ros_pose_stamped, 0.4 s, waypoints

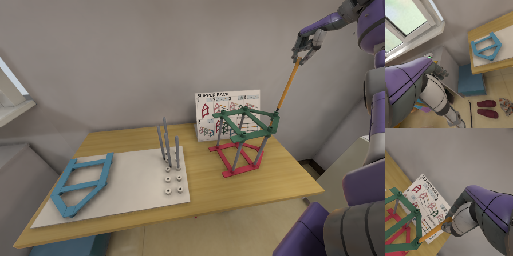R 374 -673 479, 4 0 -100, 100 -4 4, 1, tips 15 35 124, 16 58 125, 7 45 62, -10 43 56. L 295 456 366, 0 0 -100, -100 0 0, 96, tips 15 12 123, 21 -106 124, 4 -106 125, -13 -107 122. Base. Head -34 38. Camera 139 -48 591, 65 -44 -62, -56 -83 0
right_pose: {position: {x: 0.3735, y: -0.6729, z: 0.4792}, orientation: {x: 0.722, y: 0.691, z: 0.014, w: 0.017}}
right_gripper: {position: 0.0013}
right_thumb: {thumb_x: 0.0154, thumb_y: 0.0354, thumb_z: 0.1243}
right_index: {index_x: 0.0160, index_y: 0.0585, index_z: 0.1252}
right_middle: {middle_x: 0.0067, middle_y: 0.0451, middle_z: 0.0623}
right_ring: {ring_x: -0.0100, ring_y: 0.0432, ring_z: 0.0556}
left_pose: {position: {x: 0.2951, y: 0.4561, z: 0.3658}, orientation: {x: 0.707, y: -0.708, z: 0.002, w: 0.000}}
left_gripper: {position: 0.0960}
left_thumb: {thumb_x: 0.0150, thumb_y: 0.0120, thumb_z: 0.1231}
left_index: {index_x: 0.0211, index_y: -0.1057, index_z: 0.1242}
left_middle: {middle_x: 0.0040, middle_y: -0.1062, middle_z: 0.1253}
left_ring: {ring_x: -0.0126, ring_y: -0.1069, ring_z: 0.1215}
base: {forward: 0.0000, left: 0.0000, turn_left: 0.000}
head: {pan: -0.593, tilt: 0.663}

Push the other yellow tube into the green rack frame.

right_pose: {position: {x: 0.3733, y: -0.6731, z: 0.4692}, orientation: {x: 0.722, y: 0.692, z: 0.014, w: 0.017}}
right_gripper: {position: 0.0000}
right_thumb: {thumb_x: 0.0168, thumb_y: 0.0458, thumb_z: 0.1211}
right_index: {index_x: 0.0169, index_y: 0.0483, index_z: 0.1220}
right_middle: {middle_x: 0.0066, middle_y: 0.0450, middle_z: 0.0622}
right_ring: {ring_x: -0.0099, ring_y: 0.0424, ring_z: 0.0561}
left_pose: {position: {x: 0.2950, y: 0.4560, z: 0.3655}, orientation: {x: 0.707, y: -0.708, z: 0.002, w: 0.000}}
base: {forward: 0.0000, left: -0.0002, turn_left: 0.000}
